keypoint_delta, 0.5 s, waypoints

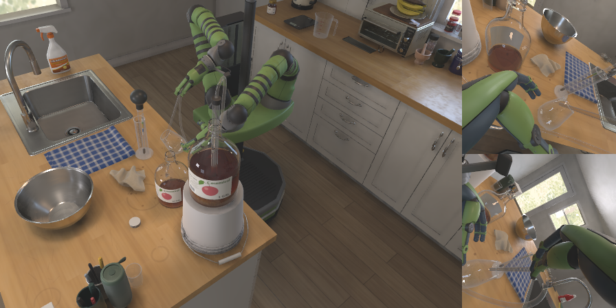R -165 844 1236, -59 80 4, -46 -30 -84, 0, tips 15 35 146, 23 42 141, 8 53 144. L -119 986 1143, -53 57 63, 49 -40 77, 104, tips 15 19 143, 23 -100 144, 6 -101 144. Camera 1125, 3 69 72, 100 -5 0

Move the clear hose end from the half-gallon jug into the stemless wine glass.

R495516497504502504504504504t503540491i495485490m497478492 L427544493520488505509494528i500500500m500500500
